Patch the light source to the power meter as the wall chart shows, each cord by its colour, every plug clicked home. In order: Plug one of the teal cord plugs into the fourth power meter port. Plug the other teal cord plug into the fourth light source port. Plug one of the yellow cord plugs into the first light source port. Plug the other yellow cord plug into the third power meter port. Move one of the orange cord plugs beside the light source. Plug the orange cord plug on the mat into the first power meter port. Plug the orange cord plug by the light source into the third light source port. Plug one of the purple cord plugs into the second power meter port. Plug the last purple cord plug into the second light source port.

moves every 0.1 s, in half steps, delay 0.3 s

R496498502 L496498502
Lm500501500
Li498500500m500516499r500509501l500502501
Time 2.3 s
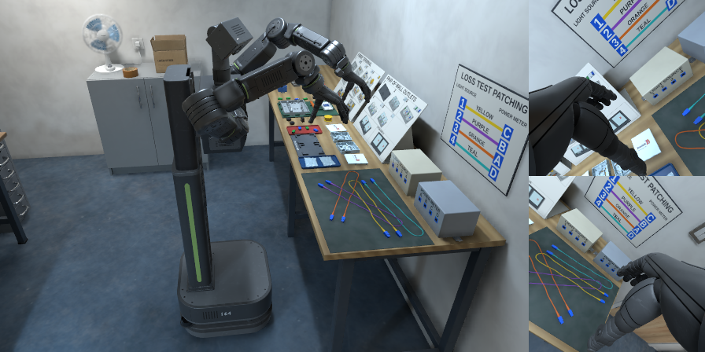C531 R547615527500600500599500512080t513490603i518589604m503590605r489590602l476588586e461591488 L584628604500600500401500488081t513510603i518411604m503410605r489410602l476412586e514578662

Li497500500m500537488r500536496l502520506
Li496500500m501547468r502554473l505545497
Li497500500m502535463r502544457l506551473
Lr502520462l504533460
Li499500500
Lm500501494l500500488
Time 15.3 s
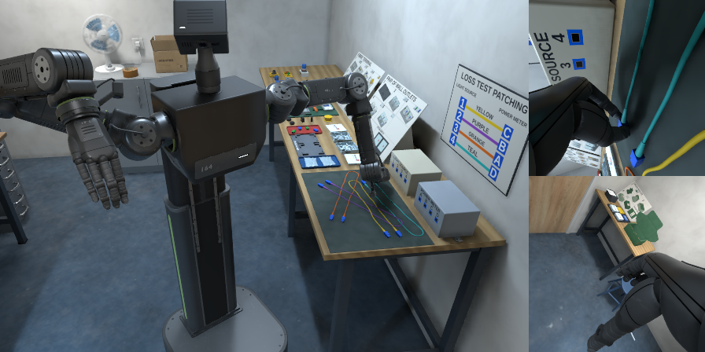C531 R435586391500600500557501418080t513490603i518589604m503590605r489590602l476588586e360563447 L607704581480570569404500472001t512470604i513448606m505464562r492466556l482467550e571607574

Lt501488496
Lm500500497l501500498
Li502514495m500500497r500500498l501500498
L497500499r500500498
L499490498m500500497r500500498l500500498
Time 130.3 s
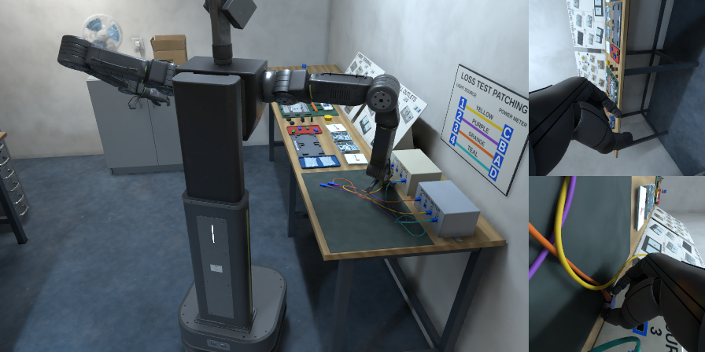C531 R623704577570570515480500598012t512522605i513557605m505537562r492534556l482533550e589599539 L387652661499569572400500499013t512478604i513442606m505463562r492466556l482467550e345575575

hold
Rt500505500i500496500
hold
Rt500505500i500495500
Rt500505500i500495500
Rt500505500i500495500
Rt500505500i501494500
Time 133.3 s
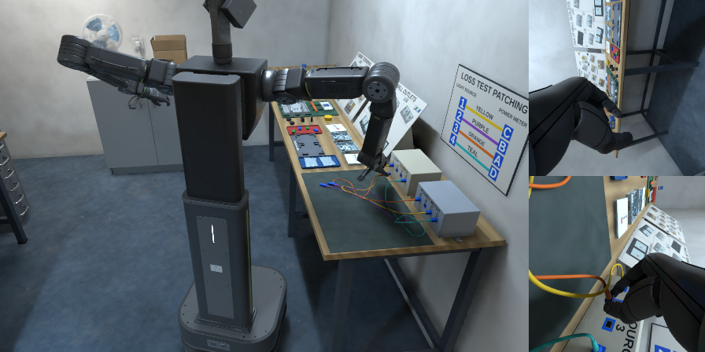C531 R615691576571570510486500599001t513530604i514549605m505538553r492536547l481535543e584587530 L387652661499569572400500499013t512478604i513442606m505463562r492466556l482467550e345575575

hold
hold
hold
R507504501499504503500
R516510501500508504500
R521514502500512509500
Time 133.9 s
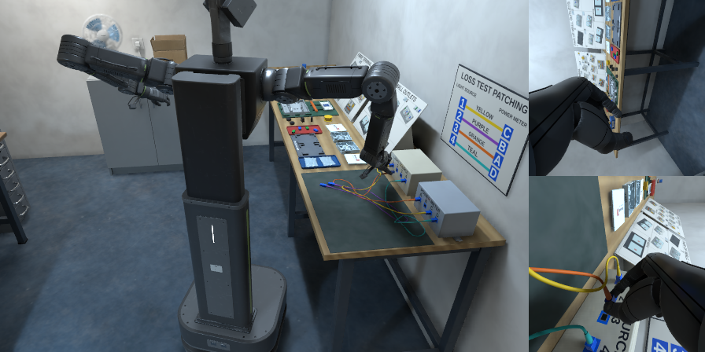C531 R618690576571569509489499599001t513530604i513549605m505538553r492536547l481535543e583587529 L387652661499569572400500499013t512478604i513442606m505463562r492466556l482467550e345575576

R523514502501514511500
R521510501503512510500
R518506500502508508500
R510504502
hold
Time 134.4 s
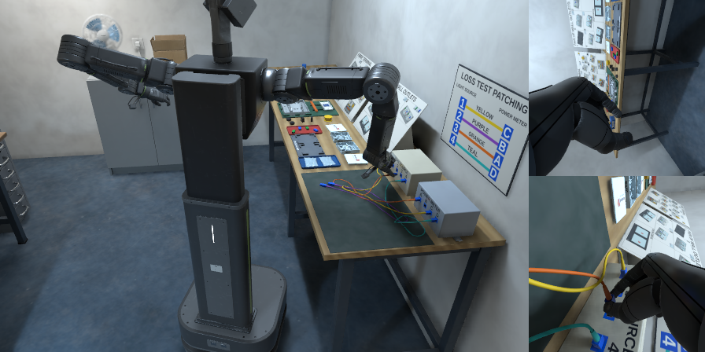C531 R622692576568573504496499600001t513530604i513549605m505538553r492536547l481535543e584588531 L387652661499569572400500499013t512478604i513442606m505463562r492466556l482467550e345575576

R501500502500502500500
hold
hold
hold
hold
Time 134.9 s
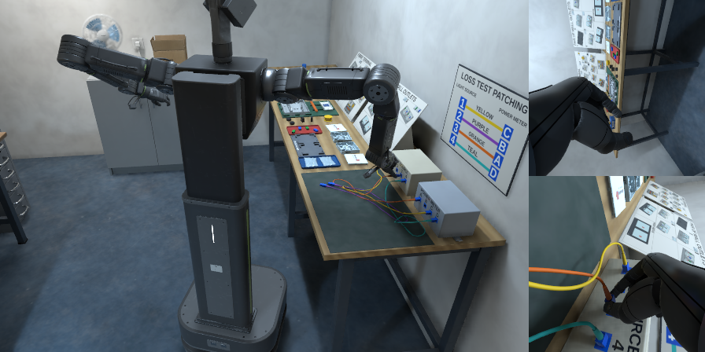C531 R623693576566575503498498600001t513530604i513549605m505538553r492536547l481535543e585589531 L387652661499569572400500499013t512478604i513442606m505463562r492466556l482467550e345575576

hold
R499500498
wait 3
R500500500499502498500
hold
R503500501499502498500
R504500500
R507498501
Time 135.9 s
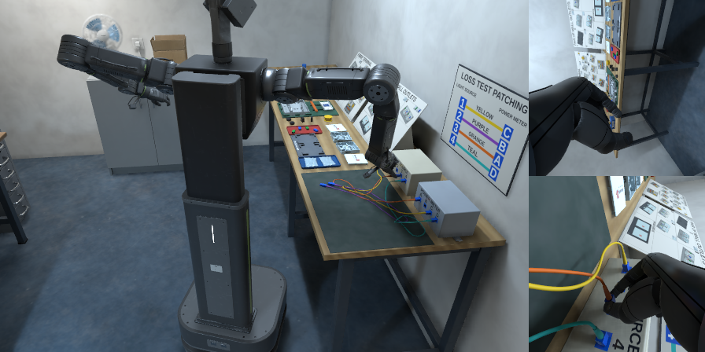C531 R624693576567575502499498600001t513530604i513549605m505538553r492536547l481535543e585589531 L387652661499569572400500499013t512478604i513442606m505463562r492466556l482467550e345575576

R509498500
R509500500
R507500501
R507500501
R510500502t501512496i502488496
